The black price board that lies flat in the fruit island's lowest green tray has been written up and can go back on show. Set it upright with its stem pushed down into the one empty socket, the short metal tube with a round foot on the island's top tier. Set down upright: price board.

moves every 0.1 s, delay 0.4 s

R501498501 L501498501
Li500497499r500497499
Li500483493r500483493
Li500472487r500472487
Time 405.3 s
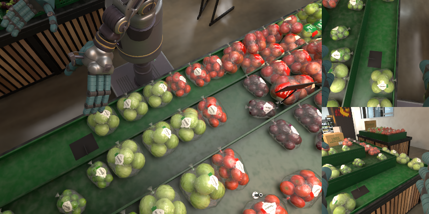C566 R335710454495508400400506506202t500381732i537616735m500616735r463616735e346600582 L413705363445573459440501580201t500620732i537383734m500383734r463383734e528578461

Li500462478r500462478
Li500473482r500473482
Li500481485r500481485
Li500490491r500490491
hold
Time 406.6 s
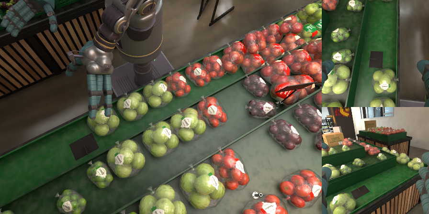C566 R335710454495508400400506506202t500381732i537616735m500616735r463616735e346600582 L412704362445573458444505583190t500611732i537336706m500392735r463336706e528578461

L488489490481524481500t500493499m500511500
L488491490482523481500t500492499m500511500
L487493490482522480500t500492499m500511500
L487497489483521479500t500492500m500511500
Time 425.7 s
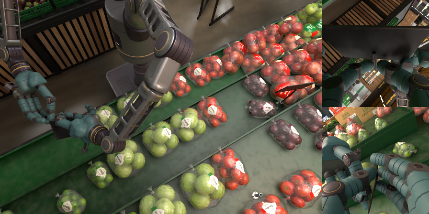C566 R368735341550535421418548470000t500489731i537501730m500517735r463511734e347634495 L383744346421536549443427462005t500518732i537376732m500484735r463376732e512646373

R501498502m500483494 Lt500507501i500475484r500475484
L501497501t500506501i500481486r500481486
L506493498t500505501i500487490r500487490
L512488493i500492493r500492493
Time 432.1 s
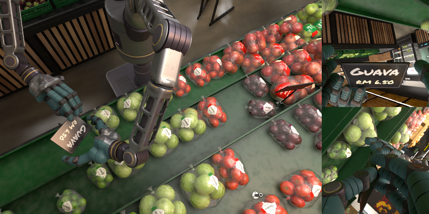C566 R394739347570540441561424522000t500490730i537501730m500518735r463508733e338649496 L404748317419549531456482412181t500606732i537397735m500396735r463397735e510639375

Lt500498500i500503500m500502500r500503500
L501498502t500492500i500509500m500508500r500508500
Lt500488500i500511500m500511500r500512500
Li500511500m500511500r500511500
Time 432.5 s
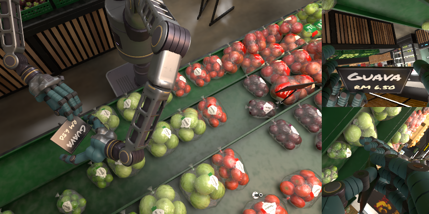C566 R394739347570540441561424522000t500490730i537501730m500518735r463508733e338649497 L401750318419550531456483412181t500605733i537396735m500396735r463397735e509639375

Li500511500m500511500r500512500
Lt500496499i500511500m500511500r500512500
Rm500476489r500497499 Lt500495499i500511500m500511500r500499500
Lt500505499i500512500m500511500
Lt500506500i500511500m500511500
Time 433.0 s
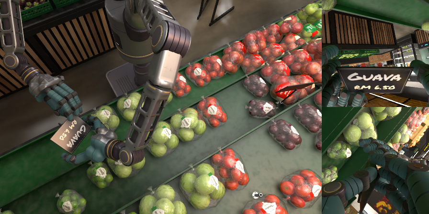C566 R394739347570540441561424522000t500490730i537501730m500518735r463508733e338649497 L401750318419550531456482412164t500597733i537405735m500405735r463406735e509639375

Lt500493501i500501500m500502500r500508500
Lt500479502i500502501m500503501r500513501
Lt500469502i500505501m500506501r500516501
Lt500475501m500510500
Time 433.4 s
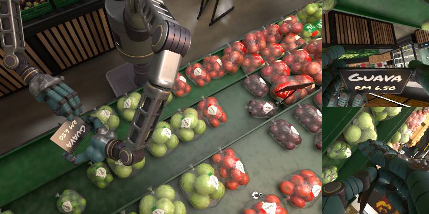C566 R394739347570540441561424522000t500490730i537501730m500518735r463508733e338649497 L401750318419550531456482412147t500593732i537418735m500417735r463410734e509639375

Lt500474501i500509500m500516500r500521501
Li500506499m500517500r500522501
Lr500523501
Rm500474488r500499499 Lm500513501
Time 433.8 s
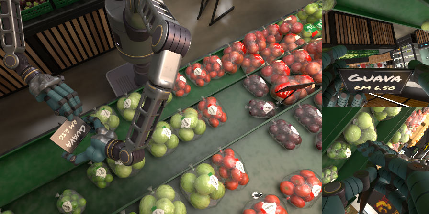C566 R395739347570540441561424522000t500490730i537501730m500518735r463508733e338649497 L401750318419550530456482412144t500591732i537425735m500418735r463411734e509639375

hold
R500499501500500501500t500507497m500487495
Rt500501500m500500501r500500501
Rt500499500i500501500m500501500r500501500
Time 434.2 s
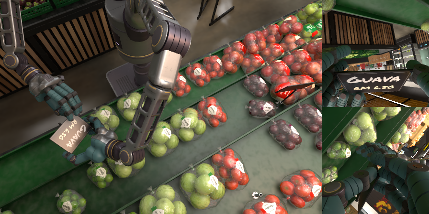C566 R394739347570540441561424522000t500490730i537501730m500518735r463507733e338649497 L401750318419550530457482412138t500588732i537434735m500421734r463411734e509639375

Rt500498500i500502500m500501500r500502500
Rt500497500i500503500m500501499r500502500
Rt500497500i500504500m500501499r500503500
Rt500489501i500513503m500506499r500511501
Rt500488501i500516504m500508499r500512501
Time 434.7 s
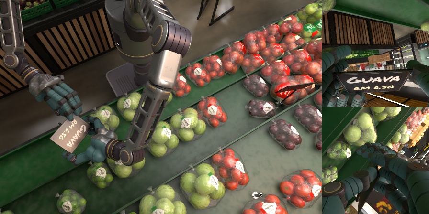C566 R394739347570540441561424522003t500489731i537501730m500521736r463508733e338649497 L401750318419550530456482412138t500588732i537434735m500421734r463411734e509639375

Ri500514504m500508499r500511501
Ri500509502m500503499
Ri500505501m500499500
Ri500503501m500496500
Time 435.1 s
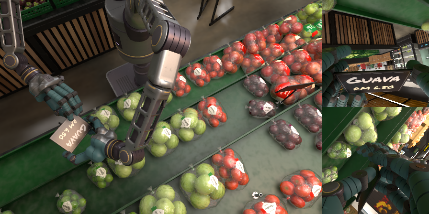C566 R394739347570540441562424522010t500485731i537507730m500523735r463511733e338649497 L401750318419550530456482412138t500588732i537434735m500421734r463411734e509639375

R496495505t500499500m500495500 L505497499
R489491512m500496500 L512495494499499500500
R477485521m500496500 L523493488499498500500
R467479530m500495499 L533490483499498500500
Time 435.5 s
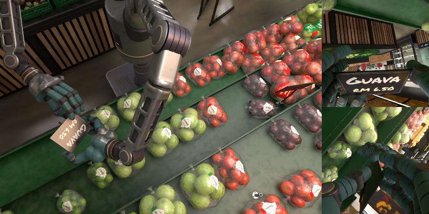C566 R394739347570540441562424522026t500476732i537521734m500530734r463522734e338649497 L401750318419550531456482412138t500588732i537434735m500421734r463412734e509639375

R459474535e490484526 L543486479498497500500
R458473537m500498500e491484526 L552481475497495500500
R461475535e493486523 L559476473495494500500
R466477532e494490519 L561472473494494500500
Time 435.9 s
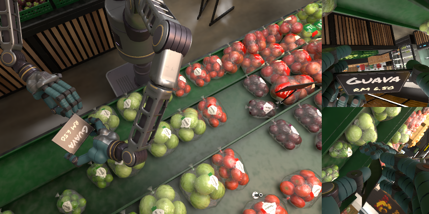C566 R390737351570540441562424522024t500475732i537523735m500527735r463522734e336647501 L405749316419550529457482411138t500587732i537434735m500421734r463413734e510638375

R471481527 L559469474493493500500
R475484522 L557468475493493500500
R481487517 L557467476491493500500e520491514
R485489513 L558468476490494500500e519492515
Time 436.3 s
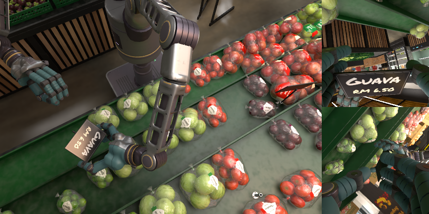C566 R376729363569540440562425521021t500475732i537523735m500524735r463522734e332638514 L422744307418552523462479410138t500587732i537434735m500421734r463413734e517636379

R491493510 L559468476489494499500e519493514
L558469477488494499500
L558470477487494499500
R501498501 L560471477486493498500
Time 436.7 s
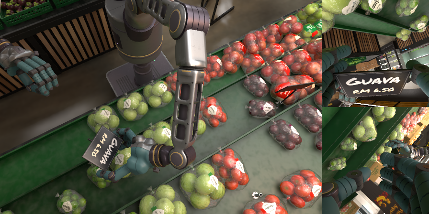C566 R363721373570540441562425522020t500475732i537523735m500523735r463522734e330634521 L449731294416554509471469410138t500587732i537434735m500421734r463413734e525630386

L560472477485494497500
L560473478484494496500
L560475478483494495500
L561477478483494494500e516500512
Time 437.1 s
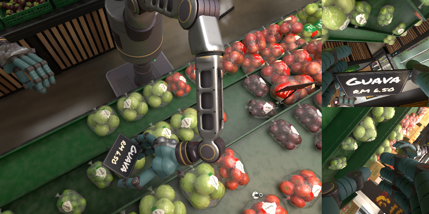C566 R361720375570540441562424522020t500475732i537523735m500523735r463522734e330634522 L472719283418556492477455414138t500587732i537434735m500421734r463413734e532625392

L562479478483494492500e516502511
L564482478483494491500
L563483480483494490500
L564485481483494489500
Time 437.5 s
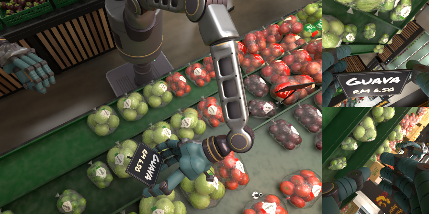C566 R361720375570540441562424522020t500475732i537523735m500523735r463522734e330634522 L497709273422557474480438424138t500587732i537434735m500421734r463413734e537622398

L564487482484494487500
L566490482485493486500
L565492484486493484500
L567494485486493483500
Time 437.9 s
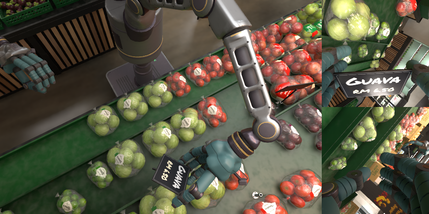C566 R361720375570540441562424522020t500475732i537523735m500523735r463522734e330634522 L523702263432558455476425439138t500587732i537434735m500421734r463413734e543622403

L566495487487493481500
L567498488489493480500e509504505
L566499490490493479500e508504504
L567501492491493478500
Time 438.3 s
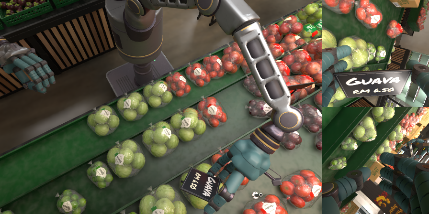C566 R361720375570540441562424522020t500475732i537523735m500523735r463522734e330634522 L549698254447558439464419453138t500587732i537434735m500421734r463413734e547622406

L568503494493493476500
L567504496494492475500
L563503497495492476500
L557503500497493477500
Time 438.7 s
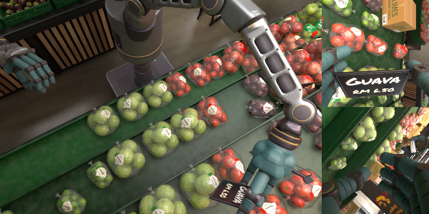C566 R361720375570540441562424522020t500475732i537523735m500523735r463522734e330634522 L577698248468559426446424463138t500587732i537434735m500421734r463413734e551624408

L548500501498494479500
L539499502499495482500
L531499503499495485500
L523498503499496489500
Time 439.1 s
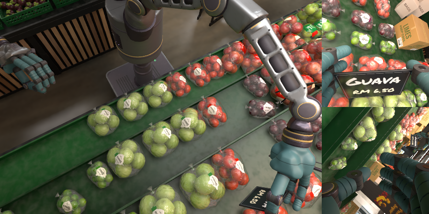C566 R361720375570540441562424522020t500475732i537523735m500523735r463522734e330634522 L605700245493559419427442464138t500587732i537434735m500421734r463413734e552625409

L513498503500497493500
L506498503
L501498502500499499500
hold
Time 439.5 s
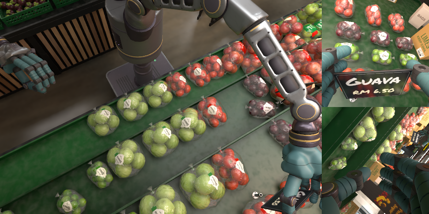C566 R361720375570540441562424522020t500475732i537523735m500523735r463522734e330634522 L623700245513557419417462460138t500587732i537434735m500421734r463414734e552626408

hold
hold
hold
hold
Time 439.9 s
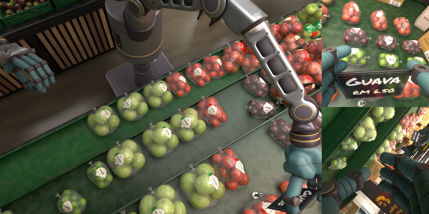C566 R361720375570540441562424522020t500475732i537523735m500523735r463522734e330634522 L627701246518556419415467458138t500587732i537434735m500421734r463414734e552625408

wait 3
Le496503493
Le492502490
Le490502489
Le489503488
R501499502 Le489503488
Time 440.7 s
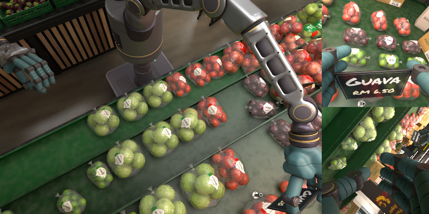C566 R361720375570540441562424522020t500475732i537523735m500523735r463522734e330634522 L626701246519555419415467458138t500587732i537434735m500421734r463414734e551625408

Le489503488
Le489503488
Le488504487
Le488504487
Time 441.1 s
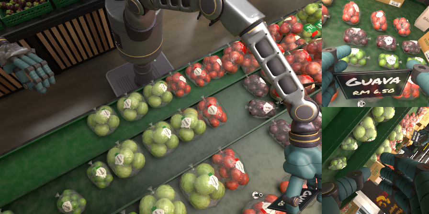C566 R361720375570540441562424522020t500475732i537523735m500523735r463522734e330634522 L626701245518555419415467459138t500587732i537434735m500421734r463414734e548624405

Le488504487
L500497503e488504487
Le488505487
Le488507487
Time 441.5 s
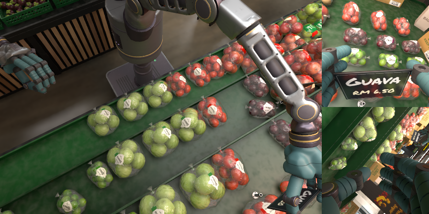C566 R361720375570540441562424522020t500475732i537523735m500523735r463522734e330634522 L626701245518555419415467459138t500587732i537434735m500421734r463414734e544624402

L500499503500499499500
L497505506499499499500e493499496
L495511511498499498500e498493503
L491520516496499498500e503490509
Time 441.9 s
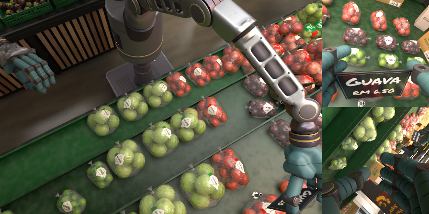C566 R361720375570540441562424522020t500475732i537523735m500523735r463522734e330634522 L626701246518555419415467459138t500587732i537434735m500421734r463414734e539624398

L489527519495499498500e508492513
L489532519495499498500e511496511
L490533517497499498500e510502505
L492531513498500499500e507507499
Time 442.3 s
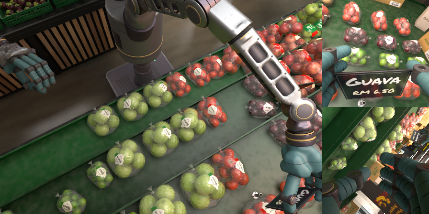C566 R361720375570540441562424522020t500475732i537523735m500523735r463522734e330634522 L625703247520554418415468458138t500587732i537434735m500421734r463414734e537622398

L493529510498501500500
R500498501 L496524507
L497519506500500500500
L499512504
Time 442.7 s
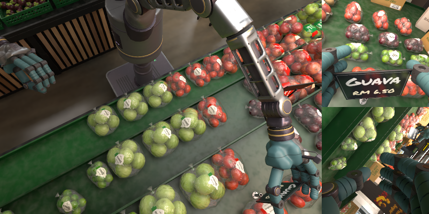C566 R361720375570540441562424522020t500475732i537523735m500523735r463522734e330634522 L622715254524548415415468458138t500587732i537434735m500421734r463414734e540618403

L499509503
hold
L500500502
Lt500478500m500514501r500518501
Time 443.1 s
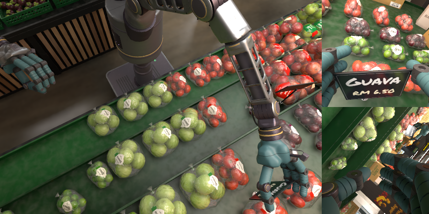C566 R361720375570540441562424522020t500475732i537523735m500523735r463522734e330635522 L620726256524546414414468459138t500587732i537434735m500421734r463414734e541622401

hold
hold
L500499502499500500500
L500501501497499499500
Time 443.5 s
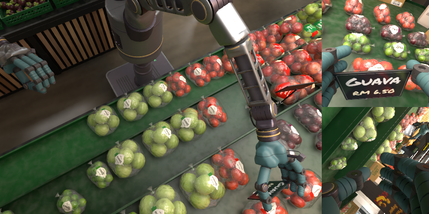C566 R361720375570540441562424522020t500475732i537523735m500523735r463522734e330634522 L620729256524546414414468459138t500587732i537434735m500421734r463414734e541623400

L500503501
L500503501
L500498502
hold
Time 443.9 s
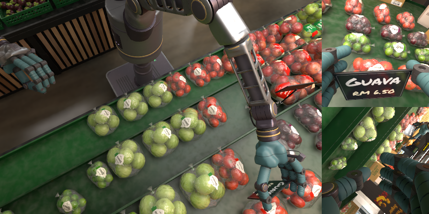C566 R361720375570540441562424522020t500475732i537523735m500523735r463522734e330634522 L619729256524546414414468459137t500587732i537434735m500421734r463414734e541623400

L500498502
hold
hold
hold
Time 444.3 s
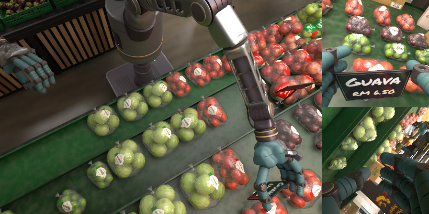C566 R361720375570540441562424522020t500475732i537523735m500523735r463522734e330634522 L619730256525544414414468459137t500587732i537434735m500421734r463415734e541624399

hold
L502498502
L503499502
L504500503
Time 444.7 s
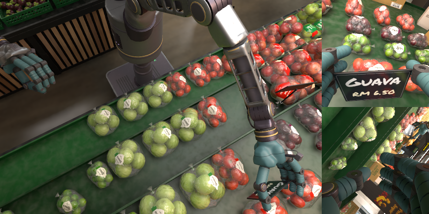C566 R361720375570540441562424522020t500475732i537523735m500523735r463522734e330634522 L619730256525544414414468459137t500587732i537434735m500421734r463415734e541624399

hold
L502499503501500498500
L500499502502500495500
L495499499504500492500
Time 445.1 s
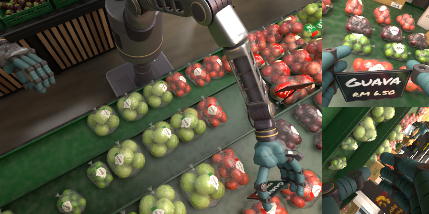C566 R361720375570540441562424522020t500475732i537523735m500523735r463522734e330635522 L620730256525544414415468459137t500587732i537434735m500421734r463415734e541624399

L491499496506500489500
L487499493507500487500
R500498502 L485500493507499487500
L485502493507499487500
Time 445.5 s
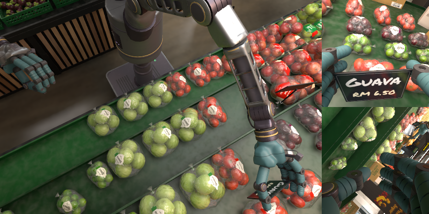C566 R361720375570540441562424522020t500475732i537523735m500523735r463522734e330634522 L620730256526544414414471459138t500587732i537434735m500421734r463416734e540624399

L487504494507499489500
R501498501 L492505496505499493500
hold
hold
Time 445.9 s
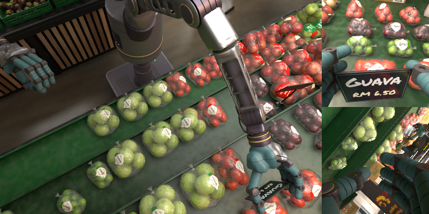C566 R361720375570540441562424522020t500475732i537523735m500523735r463522734e330634522 L615730253533546418410489457137t500587732i537434735m500421734r463416734e532622395

L501504503
hold
L500502502
L500499502
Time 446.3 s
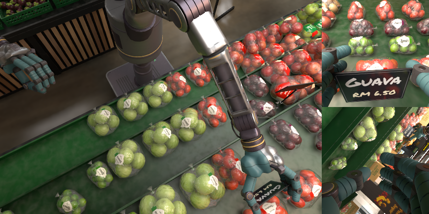C566 R361720375570540441562424522020t500475732i537523735m500523735r463522734e330634522 L612731252538548421410500457137t500586732i537434735m500420734r463416734e524621390

L502497504497500502500
L505496509492500504500
L510496513489500507500
L515498513489500512500
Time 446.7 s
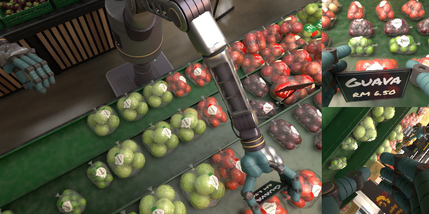C566 R361720375570540441562424522020t500475732i537523735m500523735r463522734e330634522 L612731252538548421410500457137t500586732i537434735m500420734r463416734e523621390

L518500510491501514500e535511513
L518501509492501514500m500515501r500514502e534513512
L513501508494501510500e524511508
hold
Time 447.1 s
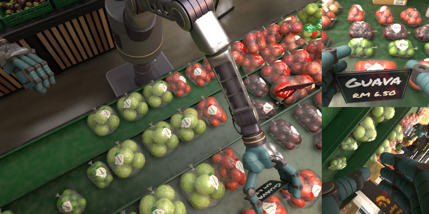C566 R361720375570540441562424522020t500475732i537523735m500523735r463522734e330634522 L614730254535542417411490457137t500586732i537434735m500420734r463417734e526621391

R500499501 L501499502
L500498501500500500500
hold
hold
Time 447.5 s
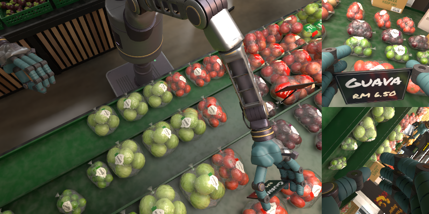C566 R361720375570540441562424522020t500475732i537523735m500523735r463522734e330635522 L619731257528539412414471459137t500586732i537434735m500420734r463417734e537624396

L501496502
L501493502
L501491501499500499500
L501492501498499498500
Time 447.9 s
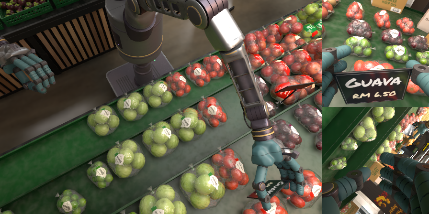C566 R361720375570540441562424522020t500475732i537523735m500523735r463522734e330635522 L620731257528539412414470459138t500587732i537434735m500420734r463417735e538624397

L501495501498499498500
L502497501498499498500
hold
hold
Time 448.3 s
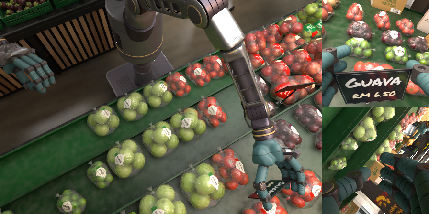C566 R361720375570540441562424522020t500475732i537523735m500523735r463522734e330634522 L620729257528539412414470459138t500586732i537434735m500420734r463417735e538624397

hold
hold
L500499501
L500501501499500501500
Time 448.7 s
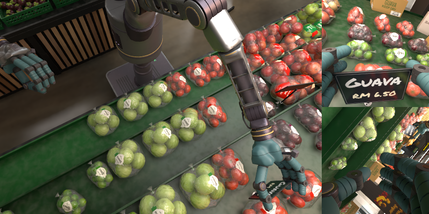C566 R361720375570540441562424522020t500475732i537523735m500523735r463522734e330635522 L621729256530536412413472459138t500586732i537434735m500420734r463417735e537624396

L500503501
L500503502
L500504502
L500504502
L500497502
hold
